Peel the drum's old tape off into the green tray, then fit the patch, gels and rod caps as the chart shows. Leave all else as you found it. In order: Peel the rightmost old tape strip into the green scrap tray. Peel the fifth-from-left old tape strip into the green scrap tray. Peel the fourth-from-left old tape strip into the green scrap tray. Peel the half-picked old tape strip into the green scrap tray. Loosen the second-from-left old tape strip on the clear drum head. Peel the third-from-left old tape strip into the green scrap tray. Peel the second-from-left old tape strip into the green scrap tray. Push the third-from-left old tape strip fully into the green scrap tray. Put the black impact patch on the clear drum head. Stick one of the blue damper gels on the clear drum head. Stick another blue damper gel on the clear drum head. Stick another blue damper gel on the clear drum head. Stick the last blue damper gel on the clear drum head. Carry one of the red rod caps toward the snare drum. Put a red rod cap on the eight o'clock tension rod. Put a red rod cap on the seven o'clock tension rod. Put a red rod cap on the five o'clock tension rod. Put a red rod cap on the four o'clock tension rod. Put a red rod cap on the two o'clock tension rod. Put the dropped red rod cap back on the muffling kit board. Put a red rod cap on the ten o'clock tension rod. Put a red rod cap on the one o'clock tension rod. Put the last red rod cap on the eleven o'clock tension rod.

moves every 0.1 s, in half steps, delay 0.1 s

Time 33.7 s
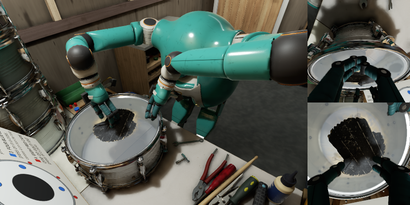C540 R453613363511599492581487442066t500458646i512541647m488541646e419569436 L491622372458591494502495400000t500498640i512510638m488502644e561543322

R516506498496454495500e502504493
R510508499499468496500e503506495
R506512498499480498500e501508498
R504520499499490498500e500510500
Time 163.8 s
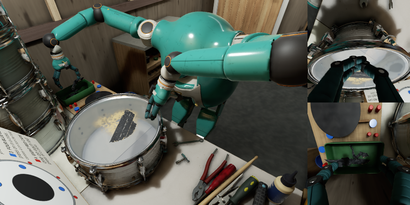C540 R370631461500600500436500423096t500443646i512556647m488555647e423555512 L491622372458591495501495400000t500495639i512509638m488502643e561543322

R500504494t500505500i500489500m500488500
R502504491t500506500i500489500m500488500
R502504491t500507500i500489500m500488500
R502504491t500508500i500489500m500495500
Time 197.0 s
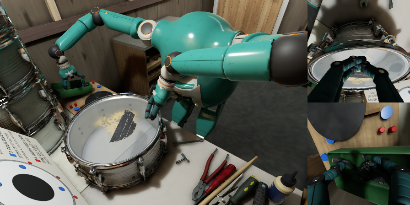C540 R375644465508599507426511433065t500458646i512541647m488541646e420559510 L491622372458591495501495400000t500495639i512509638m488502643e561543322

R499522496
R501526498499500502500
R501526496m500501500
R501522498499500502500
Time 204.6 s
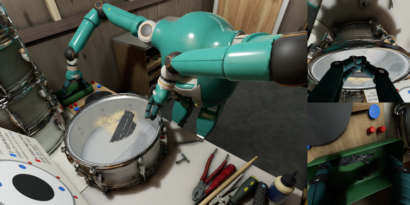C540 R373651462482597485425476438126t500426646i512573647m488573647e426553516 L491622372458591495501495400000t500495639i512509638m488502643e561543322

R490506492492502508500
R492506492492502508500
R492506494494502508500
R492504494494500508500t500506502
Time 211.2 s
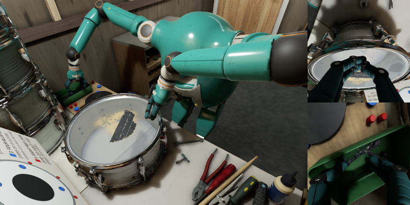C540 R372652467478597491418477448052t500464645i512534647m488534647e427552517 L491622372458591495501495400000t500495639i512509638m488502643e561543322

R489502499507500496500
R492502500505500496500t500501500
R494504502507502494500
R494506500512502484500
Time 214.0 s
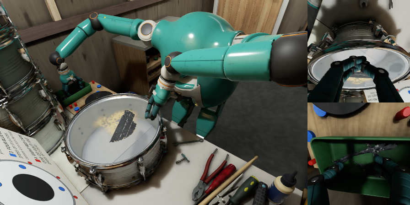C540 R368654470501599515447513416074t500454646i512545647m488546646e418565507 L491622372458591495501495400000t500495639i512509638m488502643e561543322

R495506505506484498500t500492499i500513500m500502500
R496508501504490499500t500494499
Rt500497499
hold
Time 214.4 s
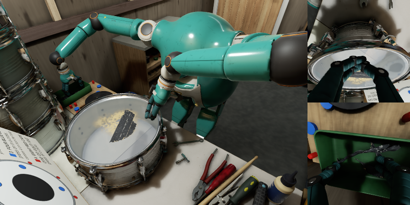C540 R367653471500599516455514412085t500447645i512550647m488548646e418564507 L491622372458591495501495400000t500495639i512509638m488502643e561543322

Rt500499500i500508499
R498508501504500499500t500498500i500510499m500503500
R498506501509500495500
R498504499513498494500t500496500i500512499m500504500
R499504498515498494500t500498500m500503500
R499502498515500494500i500511499m500505500
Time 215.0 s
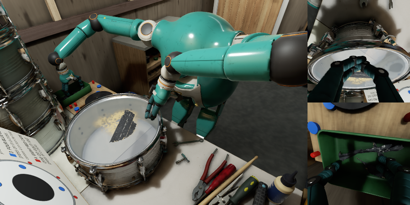C540 R367653472503598521456520412092t500444645i512555646m488551646e417566505 L491622372458591495501495400000t500495639i512509638m488502643e561543322

R499502498517500493500
R499502498516500491500t500498500i500509499m500504500
R500502500516500491500i500509500m500503500
R499504498517498493500t500497501m500503500
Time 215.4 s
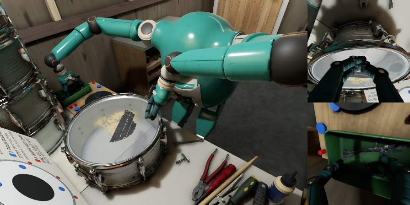C540 R367651472507595529457529415096t500444645i512559646m488555647e415568501 L491622372458591495501495400000t500495639i512509638m488502643e561543322

R499504498517498493500t500497501i500508500m500504500
R499504498517500493500t500496500i500508499m500504500
R500506500513500494500t500496500i500508499m500504500
R501506502511498495500t500496500i500509499m500504500
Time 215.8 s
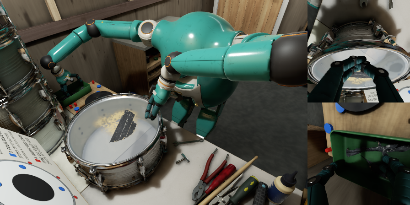C540 R367649472511592538459539418104t500440646i512563646m488559647e414571497 L491622372458591495501495400000t500495639i512509638m488502643e561543322

R501508504t500496500i500509499m500504500
R501510504506498498500t500498500
Ri500506499
Ri500504499
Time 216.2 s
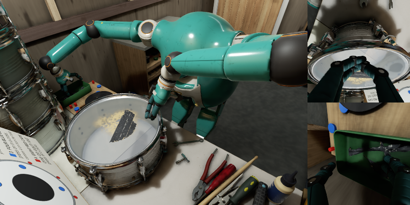C540 R367648473512591541460542419113t500435646i512567646m488563647e413571496 L491622372458591495501495400000t500495639i512509638m488502643e561543322

R500512500i500503499
hold
R500510500i500502499
R502502501i500501500
R503492503
R501480502i500499500
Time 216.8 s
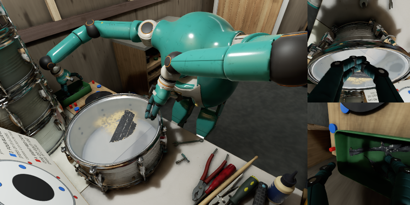C540 R368648473512590542460543419114t500435646i512569646m488564647e413571496 L491622372458591495501495400000t500495639i512509638m488502643e561543322

R500470500i500497501
R500466500i500496501
R500468500
R499482498
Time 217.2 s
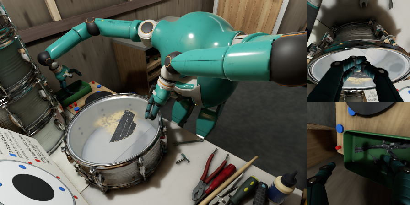C540 R368640474512590542461544419113t500435646i512565647m488564647e414568498 L491622372458591495501495400000t500495639i512508638m488502643e561543322

hold
Ri500499500
R498502499
R498498499498500501500t500495500i500504500m500505500
R498486499492500500500t500491501i500510500m500510500
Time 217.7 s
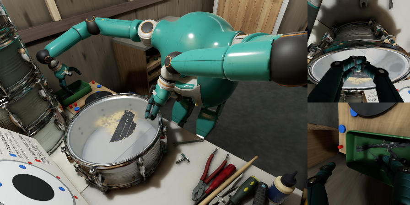C540 R368639474512590542461544419112t500435646i512564647m488564647e414567498 L491622372458591495501495400000t500495639i512508638m488502643e561543322

R499470498484502502500t500492500
R505448495472504504500t500495500
R515428488464508506500
R534418466465514510500
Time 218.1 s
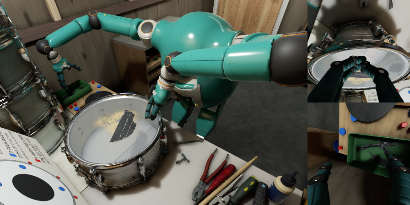C540 R370628473510597523457526414126t500425646i512574647m488574647e419559508 L491622372458591495501495400000t500495639i512509638m488502643e561543322

R555416443469520515500
R569426427473524516500
R575440417477524513500
R575458409484520509500
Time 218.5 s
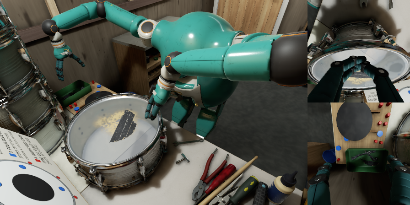C540 R382613460502600504443504418126t500425646i512574647m488574647e427550516 L491622372458591495501495400000t500495639i512509638m488502643e561543322

R575472403491516505500
R576486398493516504500
R575494396495516504500
R575496396495514504500e461522440
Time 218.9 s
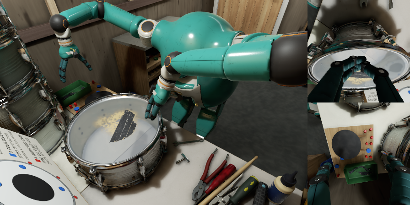C540 R401607436495600496432494427126t500425646i512574647m488574647e423552510 L491622372458591495501495400000t500495639i512509638m488502643e561543322

R575496396495514504500e460522428
R575494396495516504500
R575498396495516504500
R575496394495514504500
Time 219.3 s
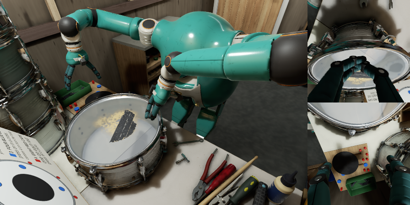C540 R416606416492599493425489434126t500425646i512574647m488574647e416556497 L491622372458591495501495400000t500495639i512509638m488502643e561543322

R575496396495514504500
R575498396495514505500e492512374
R575500396495512505500e504506372
R578504398e516508371
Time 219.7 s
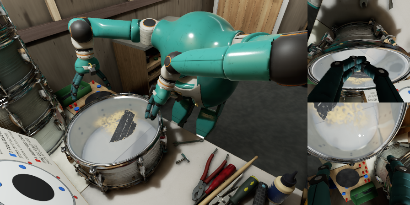C540 R432605394486599491420484443126t500425646i512574647m488574647e411561471 L491622372458591495501495400000t500495639i512508638m488502643e561543322

R578508398500502500500e528506374
R576510398
R576510400499500498500
R568512409
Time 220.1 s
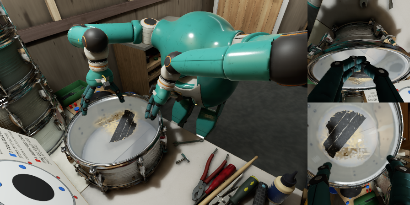C540 R450606372485599491419483444126t500425646i512574647m488574647e417562442 L491622372458591495501495400000t500495639i512508638m488502643e561543322

R559510421
R544508440
R529504461
R511504480
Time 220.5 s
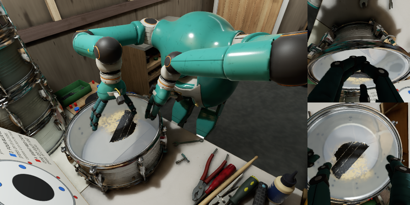C540 R462607357486599491419483444126t500425646i512574647m488574647e427563424 L491622372458591495501495400000t500495639i512508638m488502643e561543322

hold
R497502497
hold
hold
R499508496500496500500
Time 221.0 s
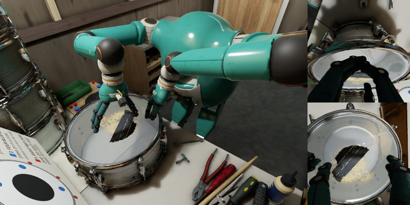C540 R463607355486598490419483444126t500425646i512574647m488574647e429563422 L491622372458591495501495400000t500495639i512508638m488502643e561543322

R501514496500490500500
R503522495500482500500
R504528493500476500500
R504528493500476500500
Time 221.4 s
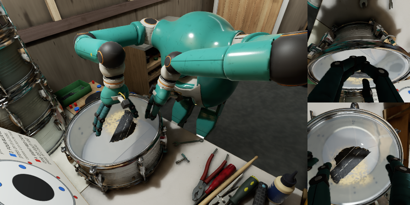C540 R463611355487598489425482437126t500425646i512574647m488574647e428565422 L491622372458591495501495400000t500495639i512509638m488502643e561543322

R502524493500480500500
R501524496499488498500
R501524496e498506501
R499524496
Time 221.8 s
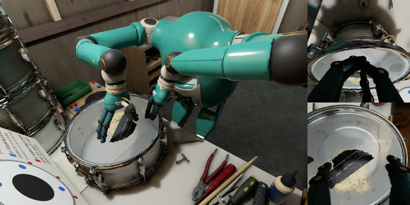C540 R464616354489598487433483428126t500425646i512574647m488574647e428568422 L491622372458591495501495400000t500495639i512509638m488502643e561543322

R497522497
R498516499
R498516501501500502500t500501500
hold
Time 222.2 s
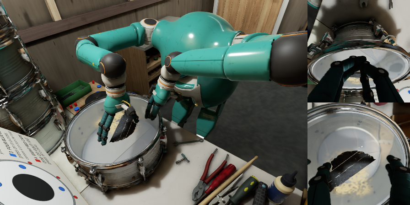C540 R464618354490599487433484428126t500424645i512574647m488574647e427569422 L491622372458591495501495400000t500495639i512508638m488502643e561543322

Rt500501500
hold
R498518499t500502500
R498524499
R498526501
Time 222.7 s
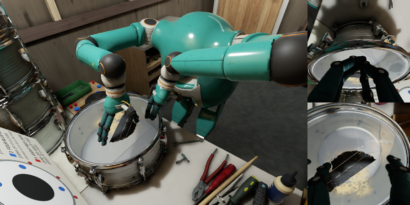C540 R464618354490599488433484428126t500424645i512574647m488574647e428569422 L491622372458591495501495400000t500495639i512509638m488502643e561543322

Rt500503502
R498526501
Rt500504503
R500528500
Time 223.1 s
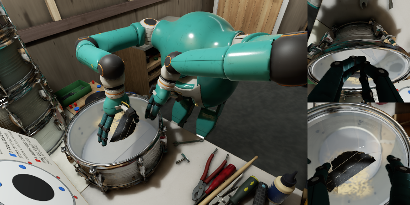C540 R464618354491599489433486427126t500423644i512574647m488574647e428569422 L491622372458591495501495400000t500496640i512508638m488502643e561543322

R498528499
R494528493t500505502
R489526489t500506502
R486526485
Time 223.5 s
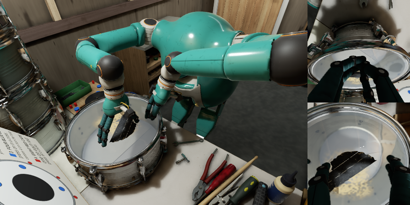C540 R464619353492599490433487427126t500421644i512574647m488574647e428570422 L491622372458591494502495400000t500496640i512508638m488502643e561543322

R483524484t500510504
R481524482t500514506
R478524481t500518508
R478524479t500522510
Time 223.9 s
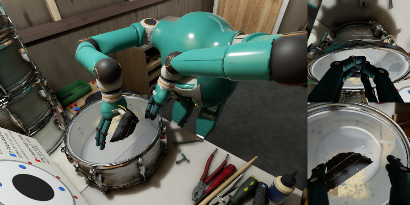C540 R462620351492599490433487427126t500413640i512574647m488574647e429570421 L491622372458591494502495400000t500496640i512508638m488502643e561543322

R475524476t500527512
R472524474t500532513
R470524473t500538515
R468526474t500543516
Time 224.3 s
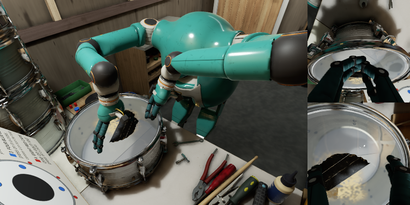C540 R461621349493599491434488426126t500406635i512574647m488574647e429571420 L491622372458590494502494400000t500496640i512508638m488502643e561544322

R467524472t500548518
R468524476t500554519
R471522477t500558519 L503536497
hold
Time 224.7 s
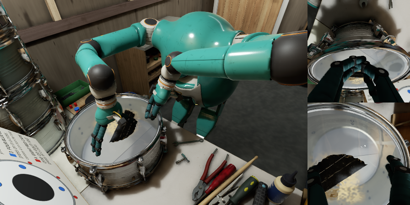C540 R460622347494599492434490426126t500404633i512574647m488574647e430572419 L491622372458590494502494400000t500496640i512508638m488502643e561544322

hold
hold
hold
hold
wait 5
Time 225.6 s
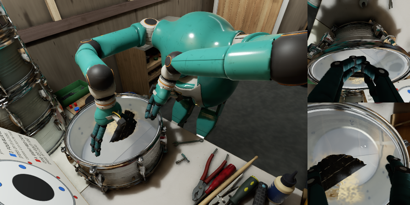C540 R459621347494599492434490426126t500405634i512574647m488574647e430572419 L491622372458590494502494400000t500496640i512508638m488502643e561544322

hold
hold
Rt500557518
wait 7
R471526479t500557517
R468526476
R465528472
R463528471
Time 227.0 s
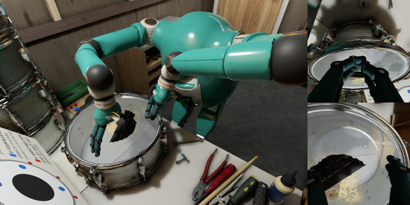C540 R459621347494600492434491426126t500405634i512574647m488574647e431572419 L491622372457590494502494400000t500496640i512508638m488502643e561544322

hold
R472530481
hold
hold
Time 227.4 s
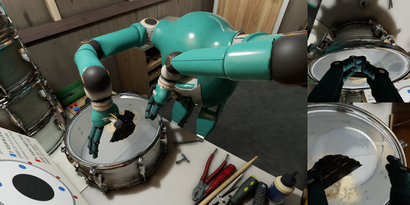C540 R458621345495600493433491426126t500408636i512574647m488574647e431572418 L491622372457590494502494400000t500496640i512508638m488502643e561544322

hold
R473530476
R469530471
R468530465
R470530465
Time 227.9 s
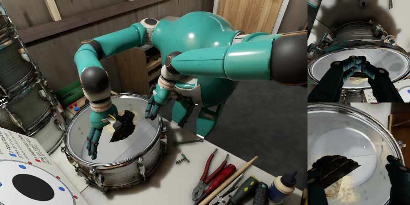C540 R457621344495600493434491426126t500408636i512574647m488574647e432572417 L491622372458590494502494400000t500496640i512508638m488502643e561544322

R471528469
R472526473485506514500
hold
hold
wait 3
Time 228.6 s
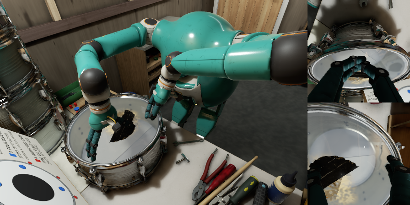C540 R456621343494600493435491425126t500405634i512574647m488574647e433572416 L491622372458590494502494400000t500496640i512508638m488502643e561544322

hold
R474526474
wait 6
R482524486
R491522498
R498518507
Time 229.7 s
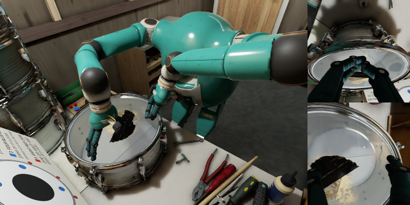C540 R457621344494600492434490425126t500411638i512574647m488574647e432571417 L491622372458590494502494400000t500496640i512508638m488502643e561544322

R500514508
R497504505
R496492501
R498490499489496511500
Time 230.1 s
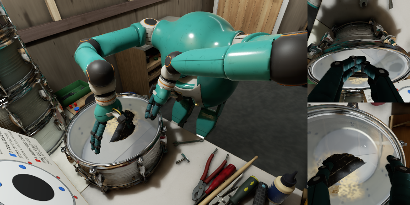C540 R460618347493599491433489426123t500434648i512574647m488574647e430571419 L491622372458590494502495400000t500496640i512508638m488502643e561544322

R505492503492484508500t500518502
R516492506495468505500t500498501
R525492508496456501500t500473497e492492510
R530496510498446501500t500469494e492494510 L503534497
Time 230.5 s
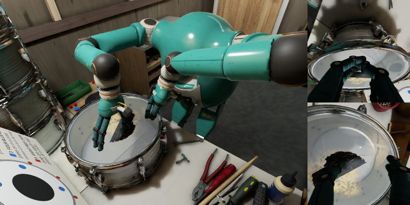C540 R463615348491599486447483417101t500456652i512574647m488574647e429569420 L491622372458591495502495400000t500496640i512508638m488502643e561543322

R532498510498440501500t500475494e494498508
R534498511500438500500t500487496
R534496511500440500500
R531498508499444498500t500498499
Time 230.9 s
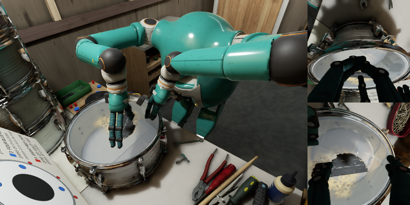C540 R470614351498598483489482402126t500426646i512574647m488574647e428568422 L491622372458591495502495400000t500496640i512508638m488502643e561543322

R527500507499452498500
R518500505500464500500
R511500503502476499500
R506502500502488499500
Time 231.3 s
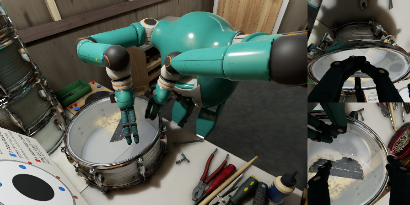C540 R476613353503598482521482404126t500425646i512574647m488574647e428569422 L491622372458591495502495400000t500496640i512508638m488502643e561543322

hold
hold
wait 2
R496510493
R497518488
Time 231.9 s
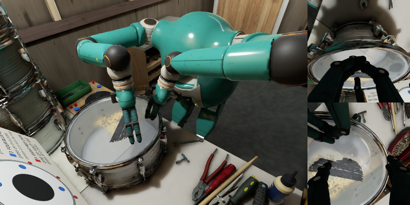C540 R476613353504598483524483405126t500425646i512574647m488574647e428569422 L491622372458591495502495400000t500496640i512508638m488502643e561543322

R498522492
R499522496
R497522497
R497520497
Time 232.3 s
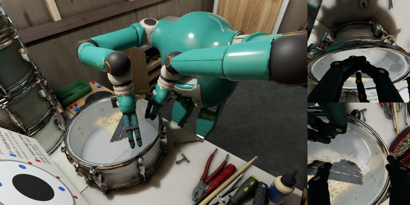C540 R476617352504598483524483405126t500425645i512574647m488574647e428572421 L491622372458591495502495400000t500496640i512508638m488502643e561543322

hold
R498518499
hold
hold
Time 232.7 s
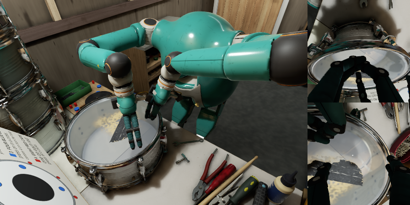C540 R476618352504599485524485404126t500424645i512574647m488574647e429572420 L491622372458591495502495400000t500496640i512508638m488502643e561543322

Rt500501501
R496520499t500502501
R496524499
R496526499
hold
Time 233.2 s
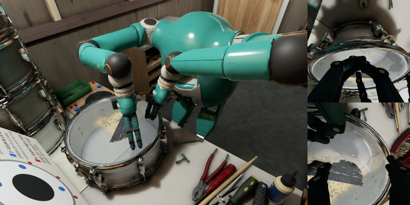C540 R476618352503599486524486404126t500424645i512574647m488574647e430572420 L491622372458591495502495400000t500496640i512508638m488502643e561543322

R496526501
R496526501
R496528499
Rt500502501
R498526492
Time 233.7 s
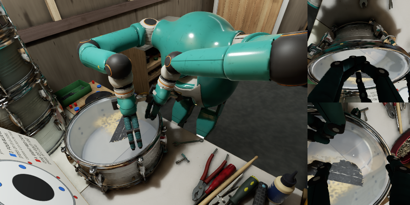C540 R476618352503599487525487404126t500424645i512574647m488574647e430572419 L491622372458591495502495400000t500496640i512508638m488502643e561543322

R500526485t500503502
R500526479t500505502
R502526477
R501524475t500511505
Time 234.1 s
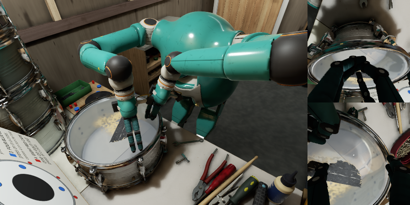C540 R477619350503599488525488404126t500416642i512574647m488574647e432572417 L491622372458591494502495400000t500496640i512508638m488502643e561543322

R503524474t500516507
R503522472t500521510
R504522470t500526512
R506522467t500532514
